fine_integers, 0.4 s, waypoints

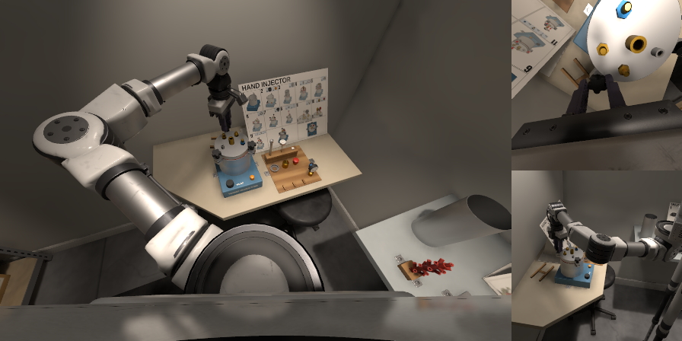R 761 102 188, 0 0 -100, -94 33 0, 30. Base. Head -1 55. Camera 242 -1 622, 57 -1 -82, -2 -100 0
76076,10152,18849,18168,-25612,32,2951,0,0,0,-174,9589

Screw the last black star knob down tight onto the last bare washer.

76028,10135,18842,6458,-30722,19,0,5,-7,-3,-185,9588
